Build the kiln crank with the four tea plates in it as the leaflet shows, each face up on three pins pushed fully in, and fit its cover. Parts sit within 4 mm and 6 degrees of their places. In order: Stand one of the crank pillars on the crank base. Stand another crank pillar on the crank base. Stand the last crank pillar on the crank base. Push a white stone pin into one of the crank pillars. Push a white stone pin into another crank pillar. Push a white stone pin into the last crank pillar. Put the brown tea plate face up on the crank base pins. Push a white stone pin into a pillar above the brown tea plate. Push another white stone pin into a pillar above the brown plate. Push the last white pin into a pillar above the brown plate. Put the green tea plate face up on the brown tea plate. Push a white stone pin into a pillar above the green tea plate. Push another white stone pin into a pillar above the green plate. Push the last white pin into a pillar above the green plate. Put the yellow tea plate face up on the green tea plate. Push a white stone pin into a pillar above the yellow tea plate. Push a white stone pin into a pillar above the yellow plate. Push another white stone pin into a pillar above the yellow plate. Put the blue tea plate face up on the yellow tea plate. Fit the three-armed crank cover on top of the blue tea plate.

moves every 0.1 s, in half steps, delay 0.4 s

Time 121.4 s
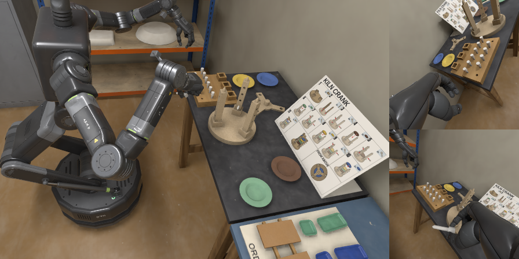C546 R511659442493597525575489565005t516532624i516557626m507545563r490543557l478541551e463658358 L507682572500600500405500532021t515471625i523435625m506435625r490460566l479461559e421673597

B521457519
B516466515
B512474511
B507485506
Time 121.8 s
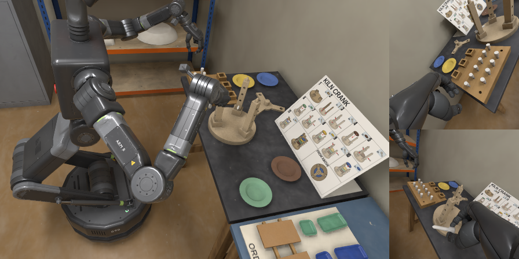C546 R533660430491597524570489570005t516532624i516557626m507545563r490543557l478541551e491658343 L519682559500600501403499525021t515471625i523435625m506435625r490460566l479461559e431673578

hold
hold
hold
hold
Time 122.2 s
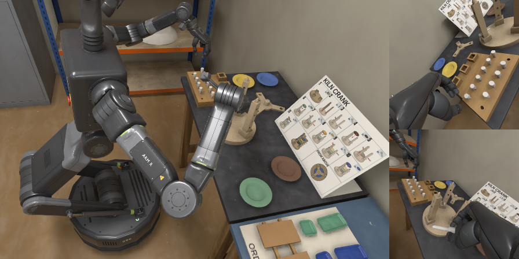C546 R547660424489597524567489574005t516532624i516557626m507545563r490543557l478541551e509658335 L527682552500600501402499520021t515471625i523435625m506435625r490460566l479461559e437673567

hold
hold
hold
hold
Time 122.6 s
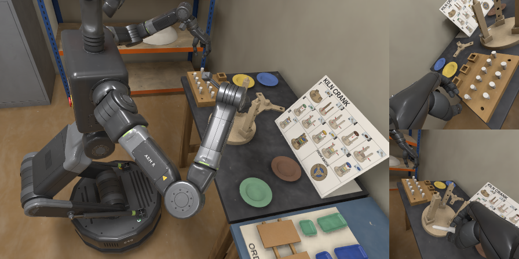C546 R547659425490597524566489574005t516532624i516557626m507545563r490543557l478541551e510658335 L526682553500600500402500520021t515471625i523435625m506435625r490460566l479461559e438673566

R498498500 L498498500500502500500
R509500491499502504500 L500502498500512500500
R527504482501504510500 L505508497500526500500
R555516469499510518500 L511520495500548500500
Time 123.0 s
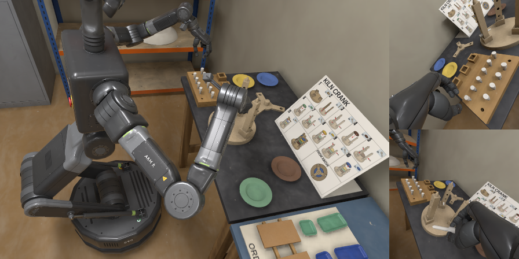C546 R548659424489597524567489574005t516532624i516557626m507545563r490543557l478541551e510658335 L527682552500600500402500520021t515471625i523435625m506435625r490460566l479461559e438673566

R580530463498514526500 L515528494500566500500
R601548470499518534500i501491497 L515534492498570500500
R611564486498520540500t500510497i501489496 L513538494498564500500
R610578510498520540500t501512497i502488495r500500499 L508540497500544498500
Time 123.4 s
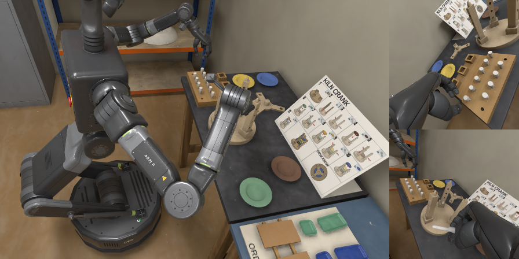C546 R550660422486596524568491573005t516532624i516557626m507545563r490543557l478541551e510658335 L528683552500600500404499530021t515471625i523435625m506435625r490460566l479461559e439673566

R601586531499520536500t501514496i502486495 L502536498500522498500
R582586548497518532500t502516495i503485494m500500499l500501499 L498532500
R562580557496516526500t502517494i503484493 L496526501
R538568556497512518500 L496518501
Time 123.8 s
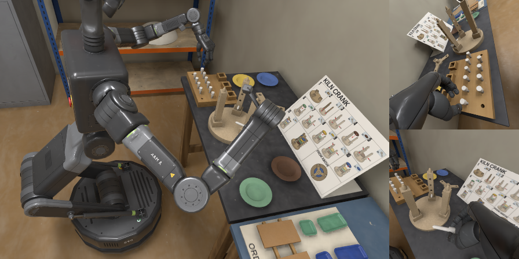C546 R571670416466590527576510564005t516532624i516557625m507545563r490543557l478541551e517663344 L531691550499600500430500571021t515471625i523435625m506435625r490460566l479461559e447673562

R520552547499508510500 L498510500
R504530529 L498502500
R496514514500502500500t501514496i501487495
R493506505t501513497i501489496
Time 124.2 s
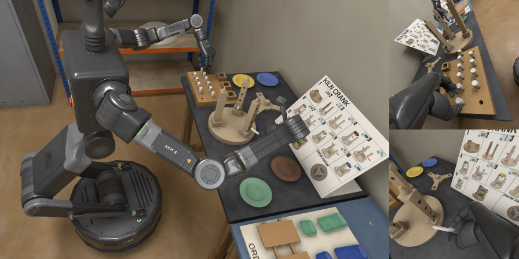C546 R589688425447579532578531554004t516532624i517556625m507545563r490543556l478542551e528666364 L532698550500600500437500578021t515471625i523435625m506435625r490460566l479461559e448675561

Rt501507498i501494498
hold
R500496500m500500501l501500501
hold
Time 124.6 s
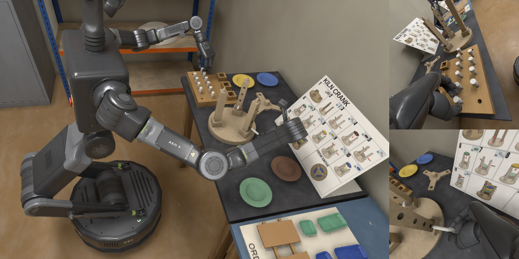C546 R591697432444576533578536551004t516532624i516556625m507545562r490543556l478542551e530668371 L532700550500600500437500578021t515471625i523435625m506435625r490460566l479461559e447676561

hold
R496496501500498500500
R495496503
R493498507502498500500
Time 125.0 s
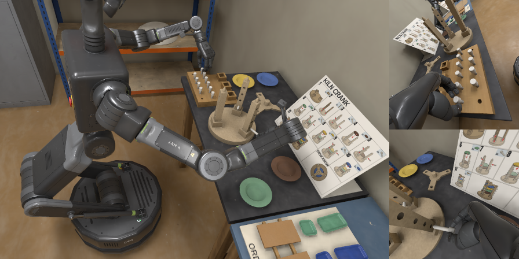C546 R591697433444576533579536551005t516531624i516557625m507545563r490543556l478542551e530669371 L532700550500600500437500578021t515471625i523435625m506435625r490460566l479461559e447676561

R490498511
R488496516502498502500
R483496518
R481498521500500500500
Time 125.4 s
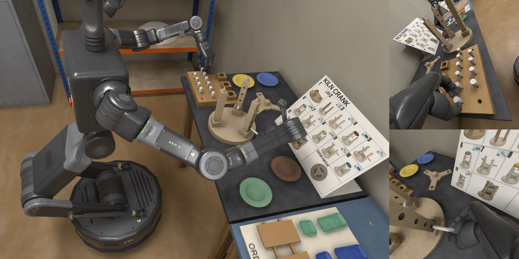C546 R591697433444576533578536551005t516531624i516557625m507545563r490543556l478542551e530669372 L532700550500600500437500578021t515471625i523435625m506435625r490460566l479461559e447676561

R478498523
R477498523
R479498521
R486498516
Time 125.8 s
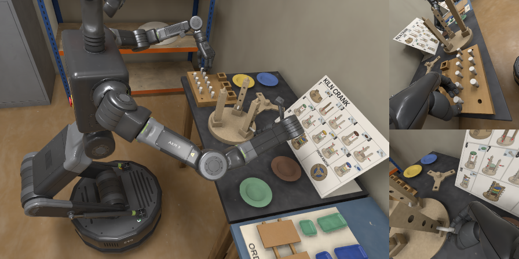C546 R588697437442575533577536553005t516531624i516557625m507545563r490543556l478542551e530670372 L532700550500600500437500578021t515471625i523435625m506435625r490460566l479461559e447676561

R490498511
R493496505
hold
hold
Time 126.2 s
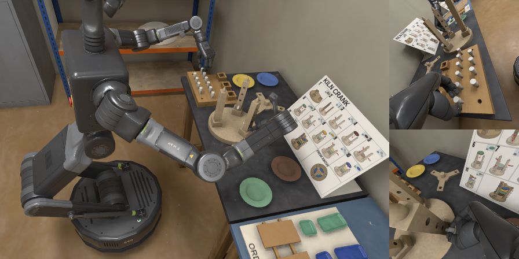C546 R584697442443575533577536553005t516531624i516557625m507545563r490543556l478542551e529672372 L532700550500600500437500578021t515471625i523435625m506435625r490460566l479461559e447676561

hold
Rt500504499i500496499 L498498502500502500500t500493500i500504501m500505500
R496498501t499500500i500499500 L495500503
Rt500499500i500501500 Lt500494500i500505500m500506500
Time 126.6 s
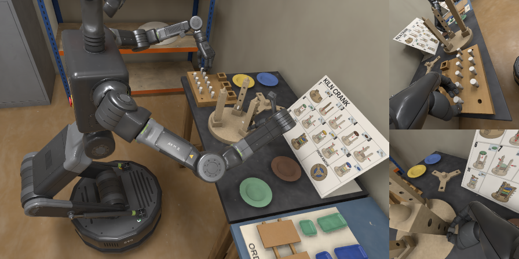C546 R583697443443575533577536553005t516532624i516557625m507545563r490543556l478542551e529673372 L532700550500600500437500578021t515471625i523435625m506435625r490460566l479461559e447676561

Rt500498500i500501500 Lt500494499i500507499m500506499
Rt501497500i500502500 Lt500497499i500503499m500501499
Rt501497500i500503500 Lt501493498i500503499m500501499r500500499l500500499
Rt501496500 Lt501489496i499504498m500502498r500500497l501500497
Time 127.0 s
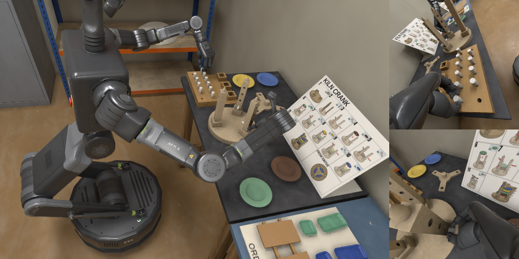C546 R583697443443575533577536553006t515531624i516558626m507545563r490543556l478542551e529673372 L532700550500600500438500578012t515466625i523439626m506439626r490460566l479461559e447676561

L498496500m500504499
R501496496 L498490500t501494498m500503499r500500497l501499497
R505496491t502499500 L498480500r500500497l500500498
R515496480t501500500 L495464495502502498500r500500497l500500498
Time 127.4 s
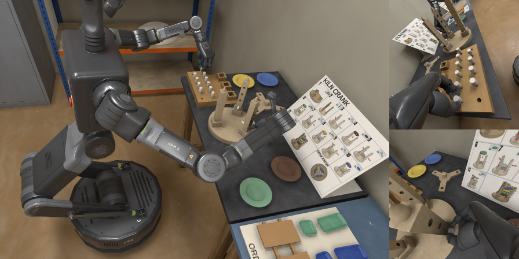C546 R583697443443575533577536553009t515529624i516561626m507545563r490543556l478542551e529673372 L532700550500600500438500578009t515465625i524440626m507441625r490460565l478461559e447676561

R522494471498502498500t500501500i500502500m500500502r500499502l500499501 L490450488507504497500l500499498
R532484458493510493500t499503500i499502500m500497504r500500504l501497503 L478436469513510492500
R542476445486520488500i499502500m500499504r500499504l500499503 L467428447520518485500r499499499
R554476433473534478500m500498505r500497504l500499505e503466468 L456428423529528478500
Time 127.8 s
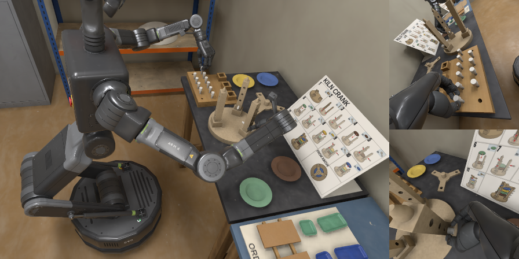C546 R584697442443575533577536553012t516526624i516562626m507545563r490543556l478542551e529672372 L532697550500600500438500578008t515464624i524440625m507441625r490460561l479461555e448675561

R563482424462546470500m499500507r500498504l500499504 L449434404538534471500t501493498r500499499l500500499
R568496421454554465500r500498504l501499504 L449446390545538468500t501492498i499506499r500499498
R568514423453558463500r500500502 L454458380547542466500t501491498m499504499l500499498
R562528434457554464500r500500502 L461474375550546465500i499506498r500499498
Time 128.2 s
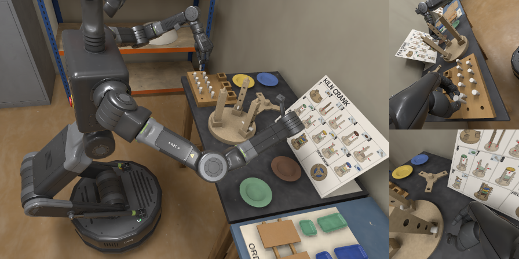C546 R593694431451581532585534541010t516529624i515564626m507543567r490542560l478540554e530669370 L527683542510599512446495584008t515464624i524440625m507441625r490459560l479459554e446672563

R552534447464546469500l500500501 L468488374552546463500t501491497
R533530464475532480500r500500502 L476504371552546463500r500499499
R519520479484518488500 L484518372552548463500
R507510491491508493500 L494532376550548463500
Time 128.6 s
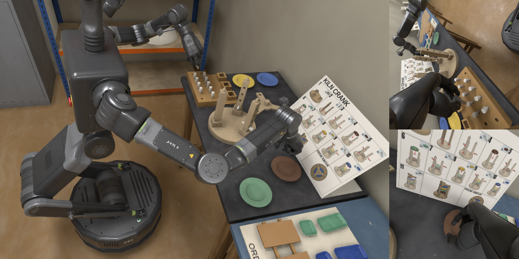C546 R609695414485598515598517494010t515529624i515564626m506543574r490540564l479539559e529663364 L518672519541583537469474592008t515464625i524440626m506442625r490458558l478459552e447670564

L501544383548544464500
L508558390545542466500
L517568397543540468500
L525574411538534471500
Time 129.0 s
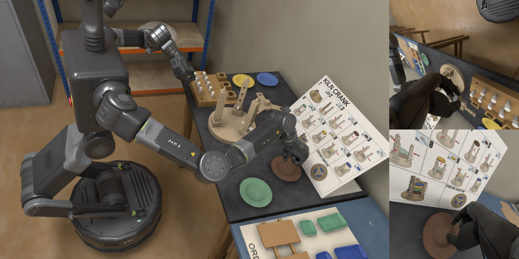C546 R617701406500600501596500472010t515529624i515564626m506543574r490540566l479539560e530665366 L515673491575549543489444582007t515464624i524440626m506442625r490458557l478458551e460669555

L529574425532530476500
L529564450523522483500
L526550471514514490500
L520530489
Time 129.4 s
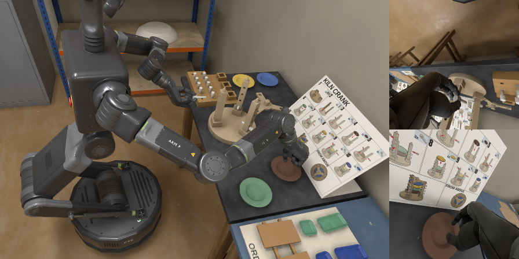C546 R617702406500600500596500472010t515529624i515564626m506543574r490540566l479539560e529665366 L519685466595515528494421561007t515464624i524440626m506442625r490457557l478458551e472673541

L512516500502502500500
Lt500493498m501502499r500499499
Lt500494499i499505499m501501499r499500500
Lr500500501l500500501
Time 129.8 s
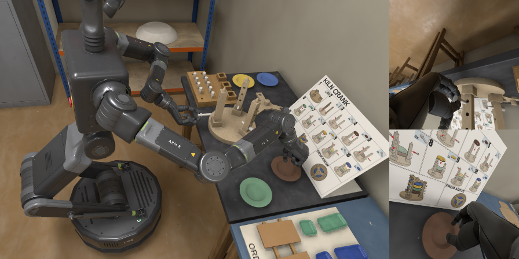C546 R617702406500600500596500472010t515529624i515564626m506543574r490540566l479539560e529665366 L525697455599500516492413549007t515464624i524440626m506442625r490457557l478458551e475677533

hold
Ll501501501
hold
R498496502
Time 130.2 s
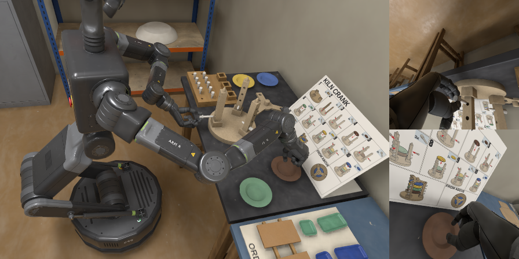C546 R617702406500600500596500472010t515529624i515564626m506543574r490540566l479539560e529665366 L526699455599500515492413549008t515464625i524440626m507442625r490457557l478458551e475677533

R495496503
hold
hold
R498496500 L498498502
hold
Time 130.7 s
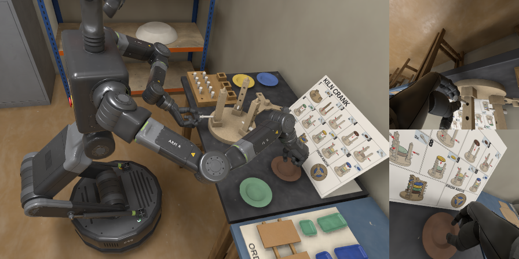C546 R617702406500600500596500472010t515529624i515564626m506543574r490540566l479539560e529665366 L526699456599500515493413549008t515464625i524440626m507441625r490457558l479459553e475677534

Rt499498501i500504500m500501501
Rt499483503i500516501m499505513r500500505l500500501
Rt499461498i499539495m498527535r498508526l501500515
Rt500446487i502555485m498564538r496543547l497520540
Rt498455483i503545482m499577519r497582534l492562538
Rt500472483m500555500r499576512l489583507
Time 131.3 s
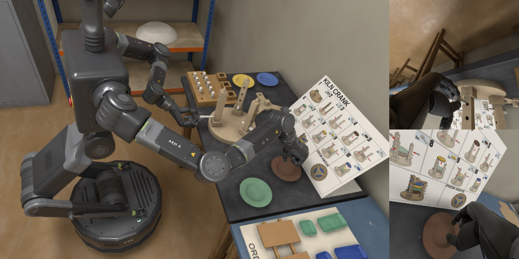C546 R617702406500600500596500472013t515527625i515567626m506544575r490540566l479539560e529665366 L526699456599500516493413549008t515464625i524440626m507441625r490457558l479459553e475677534

Ri504510493r500547491l494560487
Rm500510495r501517491l499525484
Rr500507495l500508491
Rl500505494 L498498502500498498500
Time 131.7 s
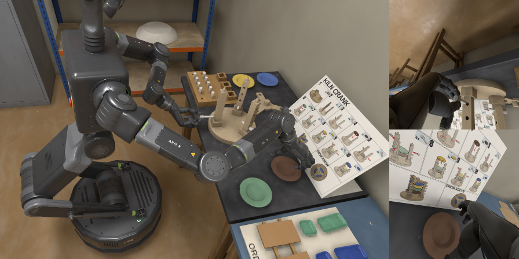C546 R617702406500600500596500472096t514471613i518624611m504613615r487600616l473579606e529665366 L526699456599500516493413549008t515464625i524440626m507441625r490457558l479459553e475677534

Rr500502499 L498496502501496496500t501493498r500501501
L498496500501494496500
L498498500501494496500
L498498502
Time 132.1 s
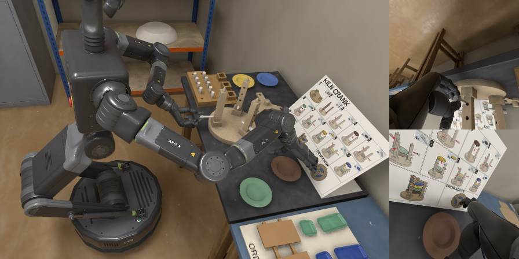C546 R617701406500600500596500472096t515464607i521630607m504629608r487630605l469623587e529665366 L526699456599500516492413549008t515464625i524440626m507441625r490457558l479459553e475677534

hold
hold
hold
L500498500
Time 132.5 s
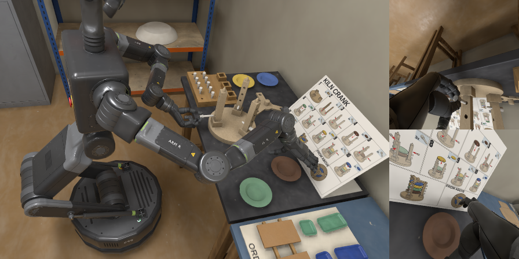C546 R617702406500600500596500472096t515464607i521630607m504630608r487631604l469625583e529665366 L526698456598497520488413548008t515464625i524440626m507441625r490458558l479459553e475678532

L504498501500500502500
L508496501
L512496504500502502500
L516498504
L520498505
L525496506
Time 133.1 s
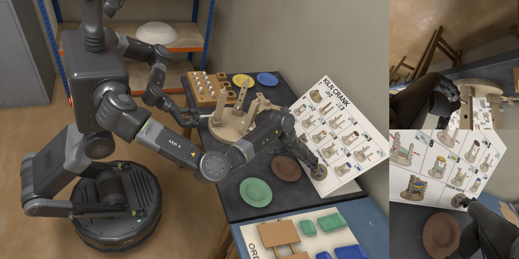C546 R617701406500600500596500472096t515464607i521630607m504630608r487631604l469625583e529665366 L527698456598498520489413548008t515464625i524440626m507441625r490458559l479459553e475678532

L529496506
L529498506
L527498506
L520498505t502493498m500501500
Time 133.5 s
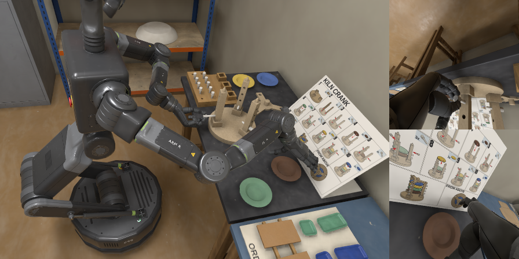C546 R617701406500600500596500472096t515464607i521630607m504630608r487631604l469625583e530665366 L531698457598499519490413549008t515464625i524440626m507441625r490458559l479459553e475677533

L512498502
hold
hold
Lt502492497i498506497
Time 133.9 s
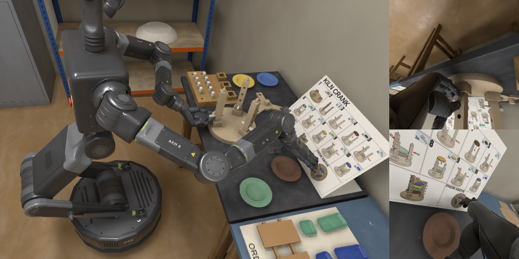C546 R617702406500600500596500472096t515464607i521630607m504630608r487631604l469625583e529665366 L538698458598499519490413548008t515464625i524440626m507441625r490458559l479459553e476675533

Lt501493498i499506498
R498498502t500502503i500497503m500498503r500497503l501497503
R498506502t500504505i500494505m500496505r500495505l502496505
R498518500t500504504i500494505m500495504r500494505
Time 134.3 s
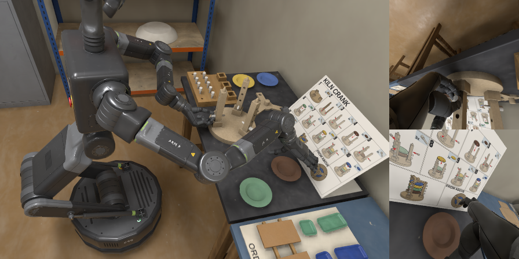C546 R617701406500600500596500472096t515464607i521630607m504630608r487631604l469625583e529665366 L540698458598499519490413548008t516464625i524440626m507441625r490458559l479459553e476675533

R496530499t500504503i500494504m500494504r500494505l501498503
R496540499500500500500t500503502m500496503r500496503l501497504
R498542500t500503502
R498534500t500500499m500500499
